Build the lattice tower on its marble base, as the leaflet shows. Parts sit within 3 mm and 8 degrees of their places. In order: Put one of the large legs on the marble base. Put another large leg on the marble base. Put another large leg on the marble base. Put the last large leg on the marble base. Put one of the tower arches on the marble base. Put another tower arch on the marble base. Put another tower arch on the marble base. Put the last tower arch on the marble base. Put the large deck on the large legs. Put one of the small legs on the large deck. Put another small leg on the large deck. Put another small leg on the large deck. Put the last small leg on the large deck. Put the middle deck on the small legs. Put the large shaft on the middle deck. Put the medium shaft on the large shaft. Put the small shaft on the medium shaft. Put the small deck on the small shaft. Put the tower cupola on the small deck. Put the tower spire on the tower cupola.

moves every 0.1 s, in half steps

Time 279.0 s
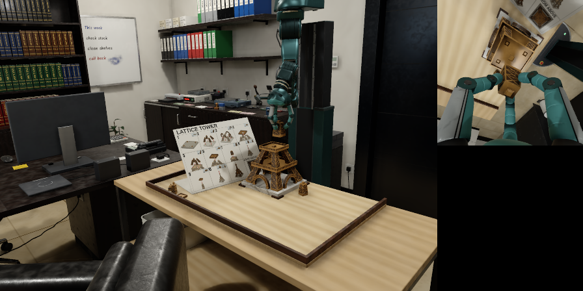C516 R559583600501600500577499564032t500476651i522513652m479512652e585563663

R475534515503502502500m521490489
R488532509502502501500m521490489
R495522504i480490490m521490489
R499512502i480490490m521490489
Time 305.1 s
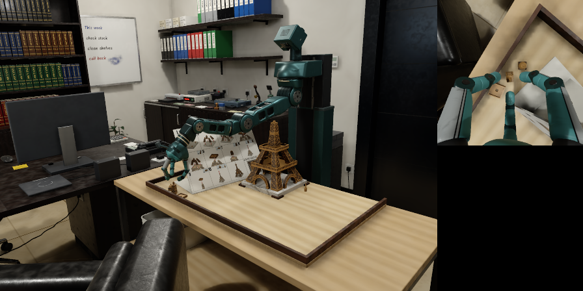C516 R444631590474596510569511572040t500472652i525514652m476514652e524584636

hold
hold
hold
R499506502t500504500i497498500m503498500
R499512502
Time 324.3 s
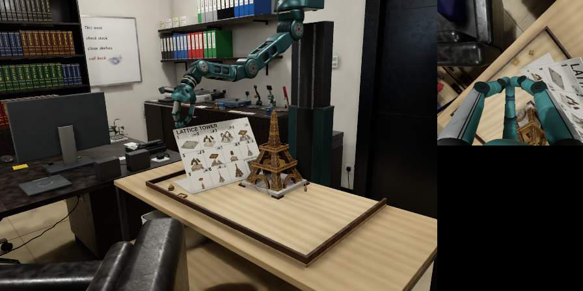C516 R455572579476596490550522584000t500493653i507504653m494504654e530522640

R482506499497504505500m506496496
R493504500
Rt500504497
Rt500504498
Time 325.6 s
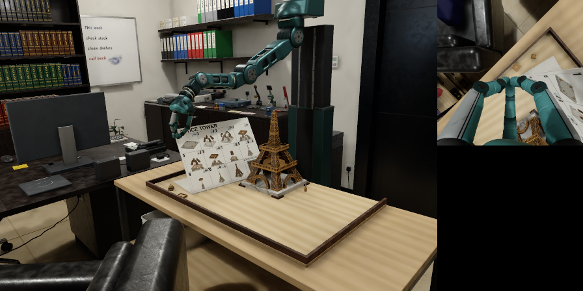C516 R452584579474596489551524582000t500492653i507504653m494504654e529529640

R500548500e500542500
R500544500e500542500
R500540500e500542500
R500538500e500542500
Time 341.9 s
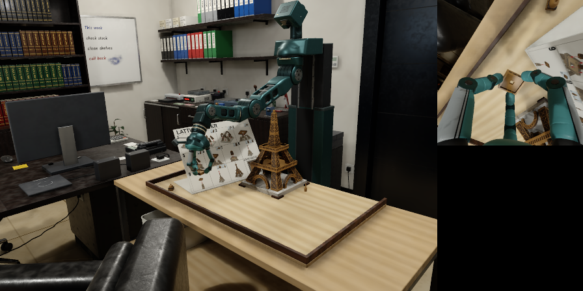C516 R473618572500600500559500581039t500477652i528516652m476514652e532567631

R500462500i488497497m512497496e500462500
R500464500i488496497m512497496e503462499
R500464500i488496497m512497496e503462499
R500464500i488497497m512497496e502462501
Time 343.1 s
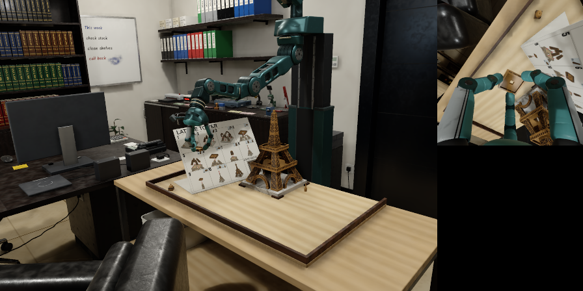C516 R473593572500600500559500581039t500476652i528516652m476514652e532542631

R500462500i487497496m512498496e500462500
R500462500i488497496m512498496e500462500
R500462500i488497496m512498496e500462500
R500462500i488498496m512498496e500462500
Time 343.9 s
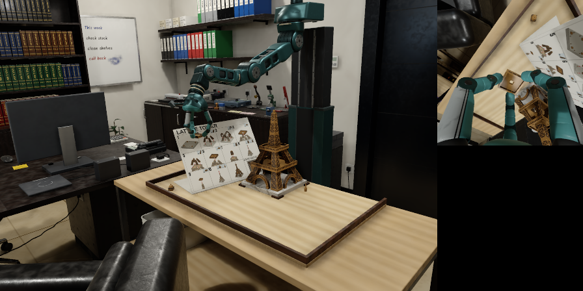C516 R473581572500600500559500581039t500476652i527516652m476514652e532527631

Rt500503499i488498497m512498496
R498498499i488498497m512498496
Ri487498496m512498496
Ri487498496m512498496
R503498499i487498496m512498496
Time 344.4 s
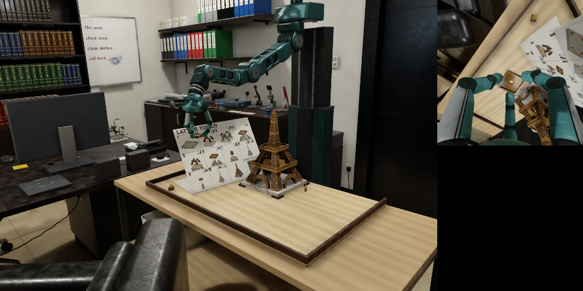C516 R473581572500600500559500581039t500476652i527516652m476514652e532527631

R513496498501500498500i488498497m512498496
R525496497502496497500i488498497m512498496
R540496496503492495500i488498497m512498496
R556496496503488490500i487498496m512498496
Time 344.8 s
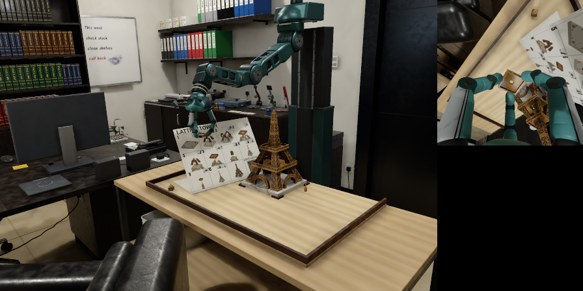C516 R478580572502600501556498583039t500476652i528516652m476514652e534530631

R576494497504482489500i487498496m512498496
R593492497503478488500i487498496m512498496
R605492500503474488500i488498497m512498496
R614490501500470488500i488498497m512498496
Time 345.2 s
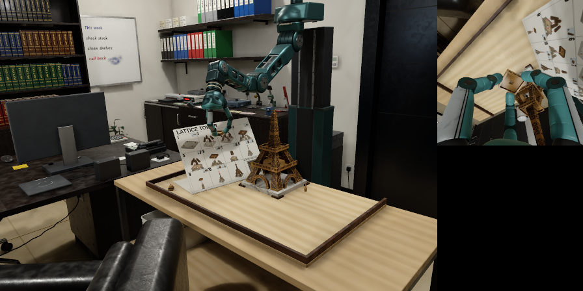C516 R497579571510599504542492590039t500476652i528516652m476514652e541540631

R618490501499468490500i488498497m512498496
R619490504498468492500i487498496m512498496
R619488504495468492500i487498496m512498496
R617488503495466492500i487498496m512498496
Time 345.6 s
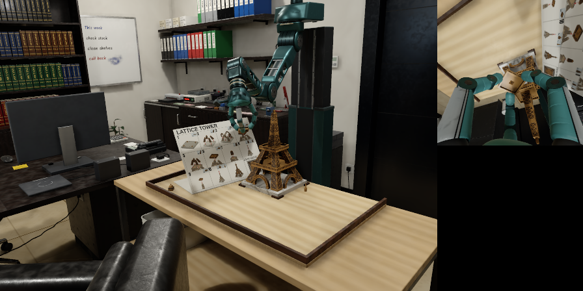C516 R523576572514599504520493598039t500476652i528516652m476514652e552550633

R616488504495466492500i488498497m512498496
R618488505495466492500i488498497m512498496
R618488505497464493500i488498497m512498496
R616490504497464493500i487498496m512498496
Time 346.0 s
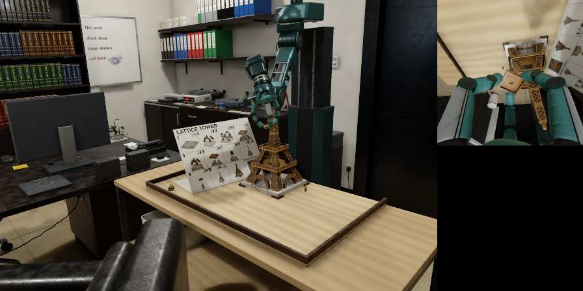C516 R548574573516599505493496600039t500476652i528516652m476514652e562557634

R617490503497464493500i487498496m512498496
R617490503498462492500i487498496m512498496
R616492504500462493500i488498497m512498496
R615492506500462493500i488498497m512498496
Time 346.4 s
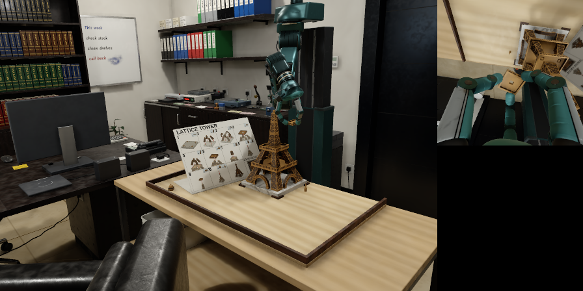C516 R574572574519598508466499594039t500476652i528516652m476514652e573559632

R615492506501462491500i488498497m512498496
R615492506501462491500i487498496m512498496
R615490506500462493500i487498496m512498496
R613490507498464492500i487498496m512498496
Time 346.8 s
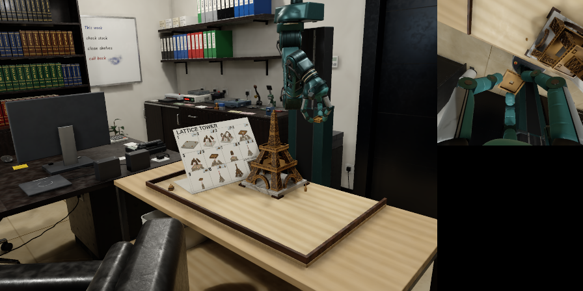C516 R599570576520597514440501580039t500476652i528516652m476514652e583559630

R605490507498468492500i488498497m512498496
R592490506497472493500i488498497m512498496
R576492506497476493500i488498497m512498496
R557494506497482493500i487498496m512498496
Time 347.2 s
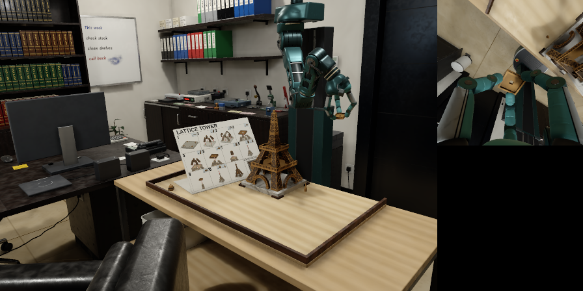C516 R619568577521596517424505565039t500476652i528516652m476514652e592558628

R537496504498488496500i487498496m512498496
R521498501499494497500i487498496m512498496
R509500501i488498497m512498496
Ri488498497m512498496
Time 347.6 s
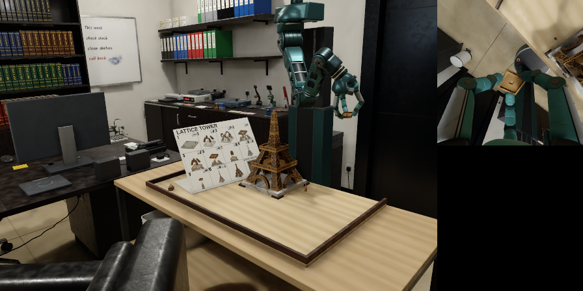C516 R625568578522596517421508561039t500476652i528516652m476514652e594557628

Ri488498497m512498496
Ri487498496m512498496
Ri487498496m512498496 E504500
Ri487498496m512498496 E523500
Ri488498497m512498496 E551500
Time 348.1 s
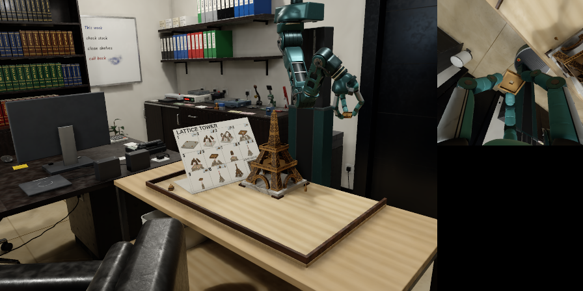C516 R625568578523596517421508561039t500476652i528516652m476514652e594558628

Ri488498497m512498496 E572500
Ri488498497m512498496 E574500
Ri487498496m512498496 E553500
Ri487498496m512498496
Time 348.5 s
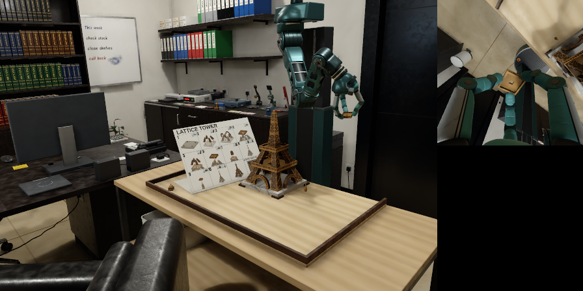C516 R625568578523596517421508561039t500476652i528516652m476514652e594558628

Ri487498496m512498496
Ri488498497m512498496
Ri488498497m512498496
Ri488498497m512498496
Ri487498496m512498496
Ri487498496m512498496
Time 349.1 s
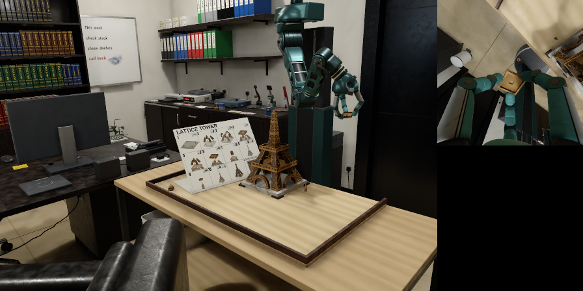C516 R625568578523596517421508561039t500476652i528516652m476514652e594558628

Ri487498496m512498496 B498500504
Ri488498496m512498496 B495500513
Ri488498497m512498496 B490500524
Ri488498497m512498496 B486500535
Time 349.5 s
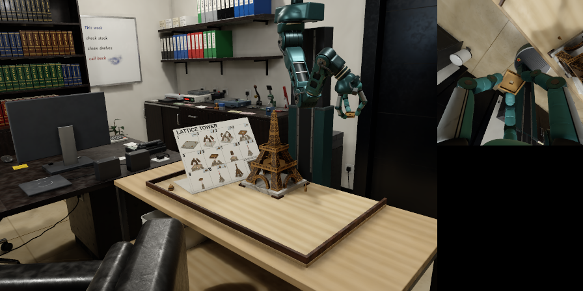C516 R630568580522596518419508558039t500476652i528516652m476514652e598558629

R505498504498498501500i488498497m512498496 B482499544
Ri487498496m512498496 B478499552
Ri487498496m512498496 B475499559
R501500502i487498496m512498496 B472498565
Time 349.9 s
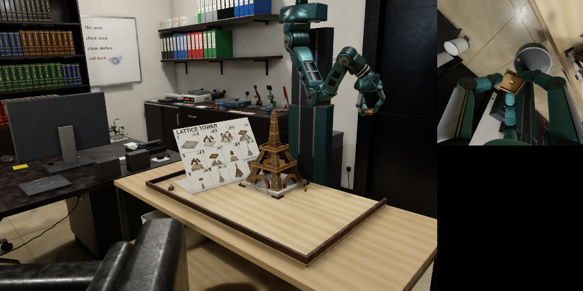C516 R654568591519596521411508545039t500476652i528516652m476514652e615558635

Ri488498497m512498496 B470498572
Ri488498497m512498496 B468498575
R502498504i488498497m512498496 B467498578
Ri487498496m512498496 B466497581
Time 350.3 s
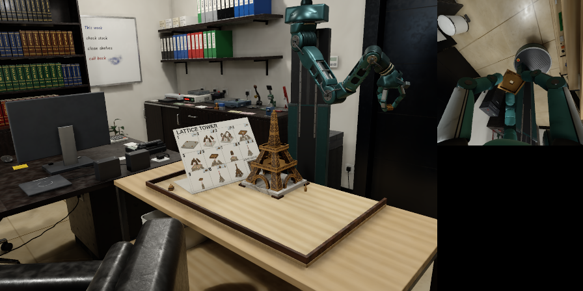C516 R687568615514596524403508523039t500476652i528516652m476514652e639558649

Ri487498496m512498496 B466497581
Ri487498496m512498496 B466497579
Ri488498497m512498496 B468497576
Ri488498497m512498496 B469498573
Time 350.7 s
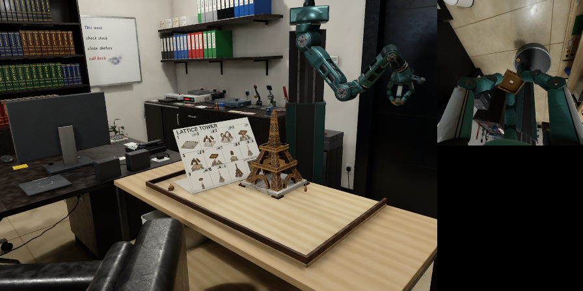C516 R714568648507596527400508499039t500476652i528516652m476514652e659558669

Ri488498497m512498496 B471498567
R498500498i487498496m512498496 B474498561
Ri487498496m512498496 B477498556
Ri487498496m512498496 B480499547
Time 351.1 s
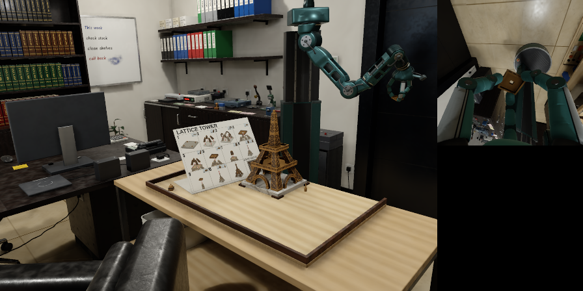C516 R730568679502596528402508480039t500476652i528516652m476514652e672558688

Ri488498497m512498496 B483499538
Ri488498497m512498496 B487499529
R497500495i488498497m512498496 B492499520
Ri487498496m512498496 B496499510
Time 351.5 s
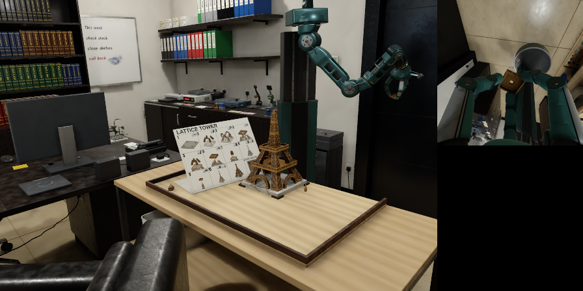C516 R735568694499596527405508471039t500476652i528516652m476514652e677558699

Ri487498496m512498496 B495499498
R499500496i487498496m512498496 B485499484
Ri488498497m512498496 B471500468
R498496508500502500500i488498497m512498496 B458501452
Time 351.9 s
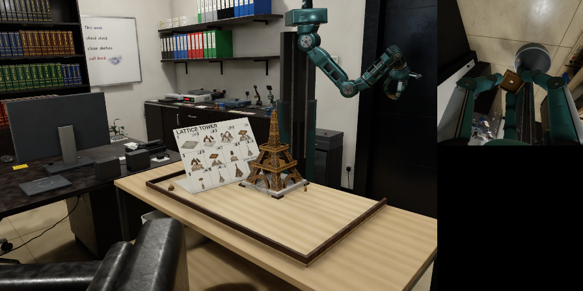C516 R733568695500596528404508474039t500476652i528516652m476514652e674558703

Ri488498497m512498496 B448502441
R496496509i487498496m512498496 B442503435
Ri487498496m512498496 B439504431
Ri487498496m512498496 B440504432
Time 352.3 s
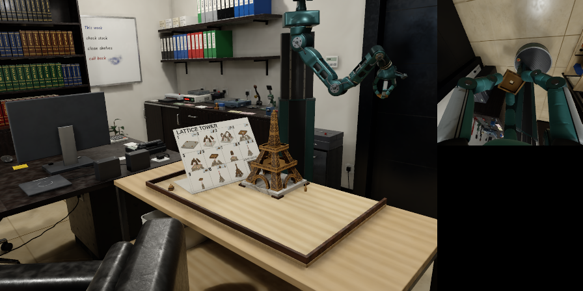C516 R720567703506596527401508493039t500476652i528516652m476514652e665558719

Ri488498497m512498497 B444504438
Ri488498497m512498496 B452503447
Ri488498497m512498496 B462502459
R502502496i487498496m512498496 B475502473
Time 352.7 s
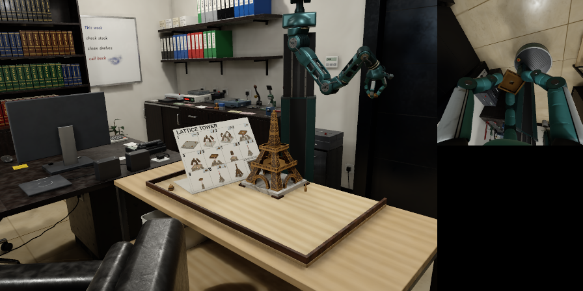C516 R712567710510596526401508509039t500476652i528516652m476514652e659558735

Ri487498496m512498496 B489501487
R501502492i487498496m512498496 B500501494
R499502492i488498497m512498496 B507501488
Ri488498497m512498496 B512501475
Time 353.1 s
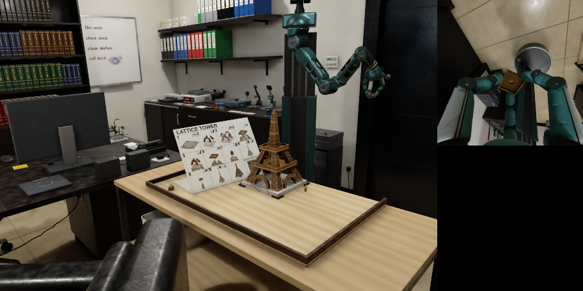C516 R709568708511596526401508513039t500476652i528516652m476514652e657558736

R496500499i488498497m512498496 B516501462
Ri487498496m512498496 B519500451
Ri487498496m512498496 B523500441
R497500497i487498496m512498496 B526499434
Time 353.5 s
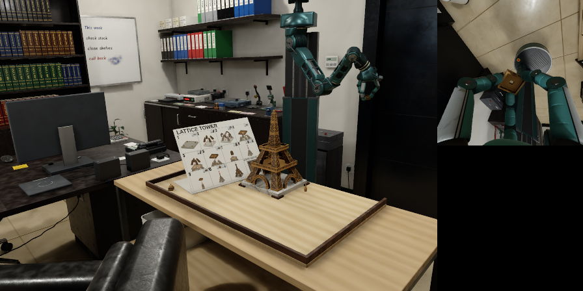C516 R693567691514596524404508526039t500476652i528516652m476514652e645558725

Ri488498497m512498496 B529499427
R497500497i488498497m512498496 B530499421
Ri488498497m512498496 B531498419
Ri487498496m512498496 B532498416
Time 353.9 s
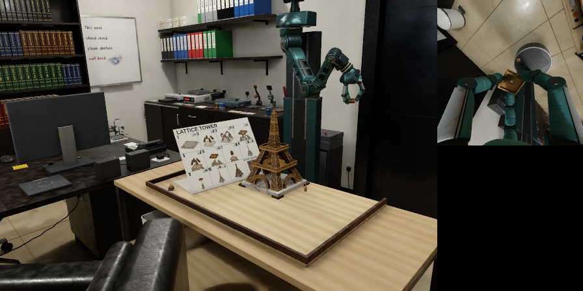C516 R661568668519596521412508546039t500476652i528516652m476514652e623558712

Ri487498496m512498496 B532498419
Ri487498496m512498496 B531498421
Ri488498497m512498496 B529498425
Ri488498497m512498496 B527498431
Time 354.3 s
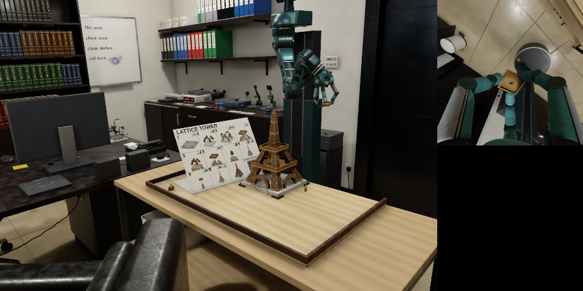C516 R624568652524596516424508565039t500476652i528516652m476514652e597558704

Ri488498497m512498496 B524499439
Ri487498496m512498496 B520499449
Ri487498496m512498496 B516499459
Ri487498496m512498496 B512499471
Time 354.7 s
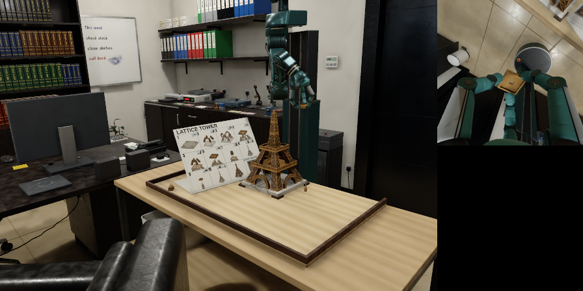C516 R598568647526596512435508576039t500476652i528516652m476514652e579558703

R504500501i488498497m512498496 B507500483
R507500501i488498497m512498496 B504500496
Ri488498497m512498496 B510500509
Ri487498496m512498496 B524500523
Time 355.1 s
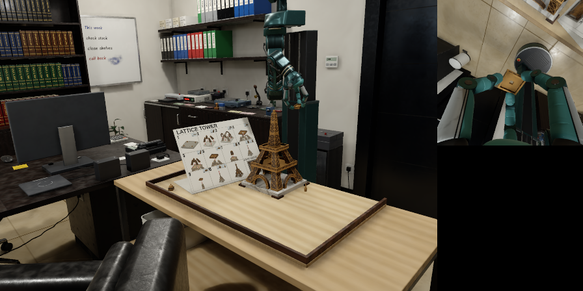C516 R593567646526596511437508577039t500476652i528516652m476514652e575558702

Ri487498496m512498496 B539501534
Ri487498496m512498496 B550502542
Ri488498497m512498496 B557502547
R496502496i488498497m512498496 B559502548
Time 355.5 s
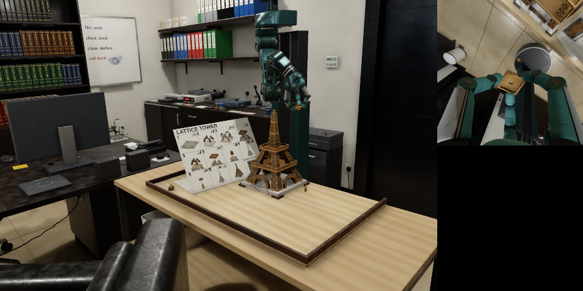C516 R590568636524596514428508569039t500476652i528516652m476514652e566558689

R504500499500498500500i488498497m512498496 B555502546
R508498503i487498496m512498496 B548502542
Ri487498496m512498496 B537501533
R503498503i487498496m512498496 B523500520
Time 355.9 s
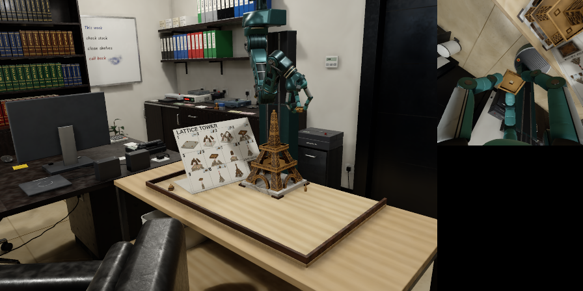C516 R589568624522596518420508559039t500476652i528516652m476514652e558558674

Ri488498497m512498496 B509500507
R502498506i488498497m512498496
Ri488498497m512498496
Ri487498496m512498496
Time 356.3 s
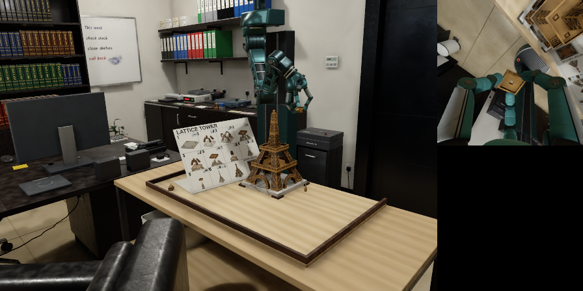C516 R589568623522596517419508558039t500476652i528516652m476514652e557558672

R499500498i487498496m512498496
Ri487498496m512498496
Ri488498497m512498496
Ri488498497m512498496
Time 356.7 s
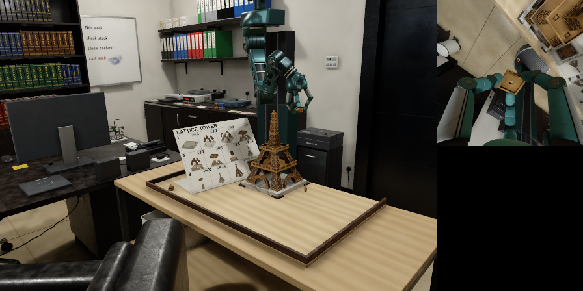C516 R588568623522596518419508558039t500476652i528516652m476514652e557558672

Ri488498497m512498496
Ri487498496m512498496
R499500498i487498496m512498496
R494496495500500503500i487498496m512498496
